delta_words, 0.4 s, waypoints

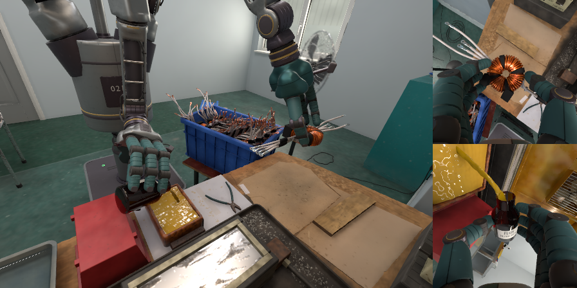R -174 390 382, 33 29 -90, 47 -88 -11, 62, tips 0 -44 231, 37 39 234, 0 46 234, -37 46 234. L 321 282 608, 47 88 -8, -37 11 -92, 113, tips 0 68 232, 37 -47 235, 0 -73 235, -37 -68 235. Camera 558, 3 51 86, 100 -6 0

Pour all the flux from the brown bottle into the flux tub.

R right 4 away 2 tipnear 3 ccw 2 tipleft 4 close 15t500518495i500490497m500491498r500491498 L left 1 up 3 tipaway 0 close 15t500479498i500514498m500511500r500509500
